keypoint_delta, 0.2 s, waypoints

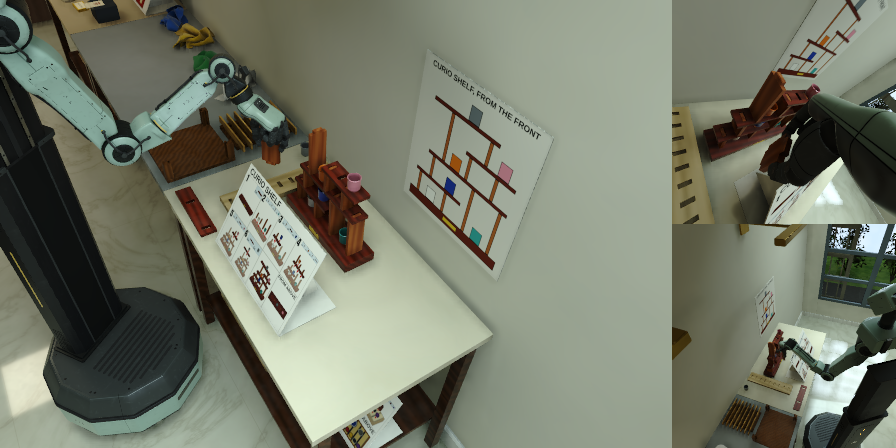R -156 1009 1299, -1 100 0, 94 1 -35, 32, tips 19 21 149, 20 90 150, 8 54 76, -13 52 67. Base. Camera 2111, 3 72 70, 100 -4 0

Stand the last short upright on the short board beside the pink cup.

R536480484512500490487500512t501522496i503478496m500500500r500500500
